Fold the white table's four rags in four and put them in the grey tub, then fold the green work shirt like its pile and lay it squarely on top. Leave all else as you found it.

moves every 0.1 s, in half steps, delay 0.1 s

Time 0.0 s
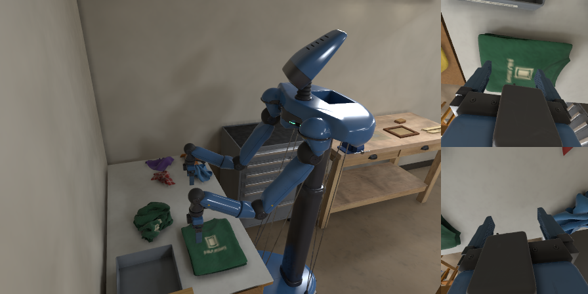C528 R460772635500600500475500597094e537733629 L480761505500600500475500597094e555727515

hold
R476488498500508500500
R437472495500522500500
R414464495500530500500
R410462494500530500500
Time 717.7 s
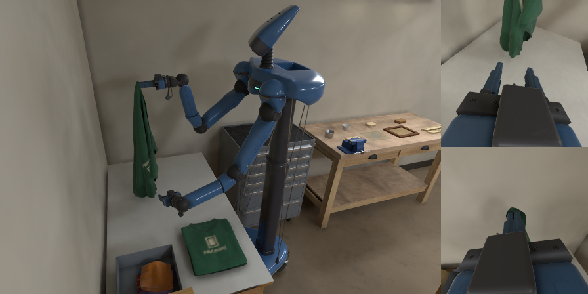C528 R394612626403508475475500597002e476682655 L428755572446536576582500558050e527708564

hold
hold
hold
hold
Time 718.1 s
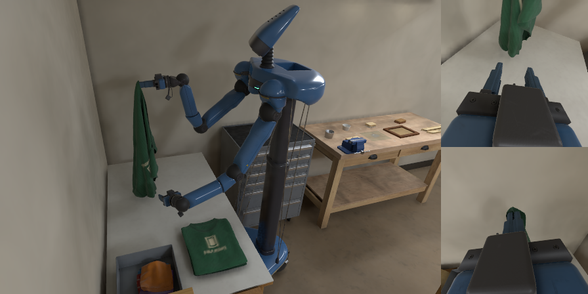C528 R395612627403507475475500597002e476682655 L429754573447537576582500557050e527708564

hold
hold
hold
hold
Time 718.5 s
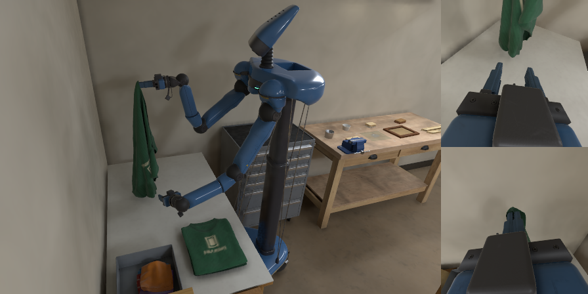C528 R394612626403507475475500597002e476682655 L429755572447537576582500557050e527708564

hold
hold
hold
hold
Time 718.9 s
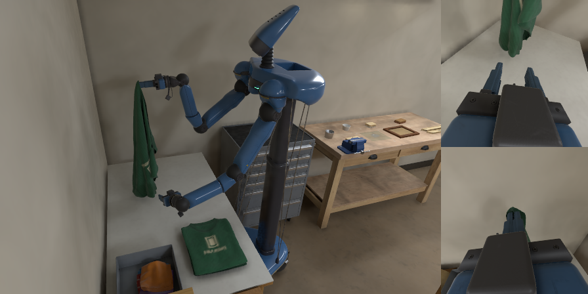C528 R395612626403507475475500597002e476682655 L429754572447537576582500557050e527708564

hold
hold
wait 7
Re497502497 L500498500e503510503
Le506518502
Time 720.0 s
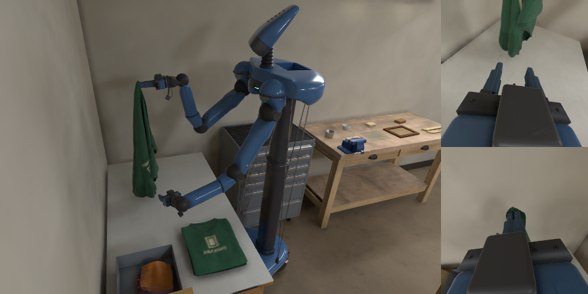C528 R395612626403507475475500597002e476682655 L429755572447537576582500557050e527708564

R500496500e492502494 Le507522503
Re491502492 Le507524503
Re488504493 Le507530503
Re486504491 Le507534503
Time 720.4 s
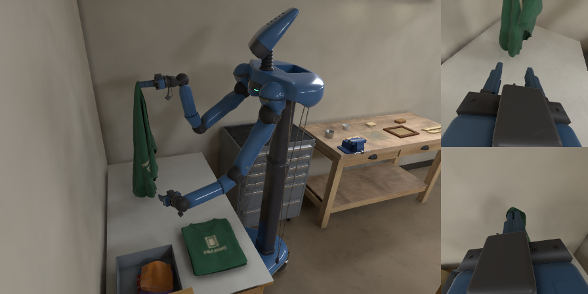C528 R394612626403507475475500597002e474683654 L429754572447537576582500558050e528713565

Re486504491 Le507536503
Re485504490 L502496501e507540503
Re485506490 Le506542502
Re485504490 Le504542501
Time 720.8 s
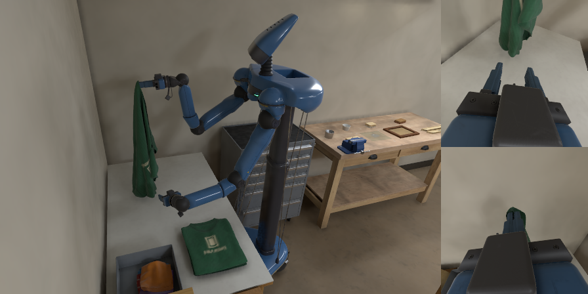C528 R394612626403507475475500597002e471684652 L429754572447537576582500558050e530721566

Re485504490 Le502542501
Re486504491 Le502542501
Re486504491 Le500542500
Re488504493 Le500542500
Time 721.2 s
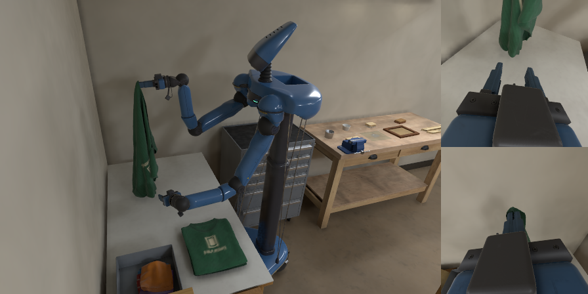C528 R394612626403507475475500597002e468685650 L429754573446537576582500558050e530731566

Re489504491 Le498540499
Re491502492 Le498538499
Re491502492 L500500500e497538497
Re492504494 Le497538497
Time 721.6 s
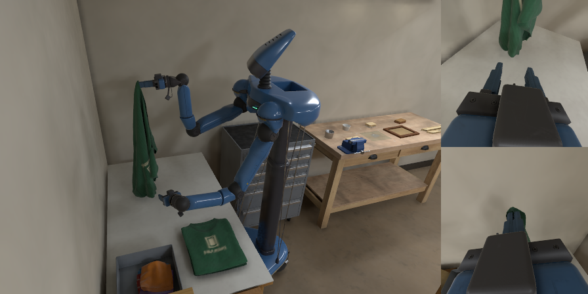C528 R394612626403507475475500597002e465686649 L429754573447537576582500558050e530740566

Re492504494 Le497538497
Re494502495 Le495534496
Re495502496 Le497528497
Re497502497 Le497522497
